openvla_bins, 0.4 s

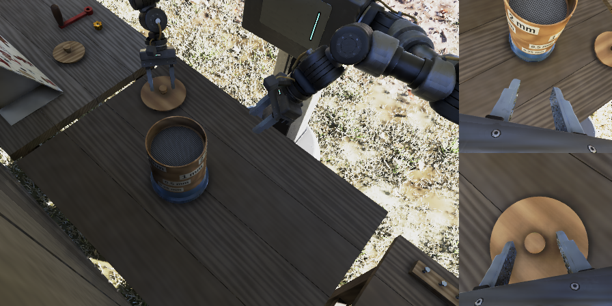R -222 -222 1174, 5 88 47, -98 14 -16, 58. L 68 -82 879, -60 46 65, -11 -85 51, 44. Camera 1763, 7 -52 -85

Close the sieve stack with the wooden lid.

128 131 130 128 128 128 29 128 128 128 128 128 128 101
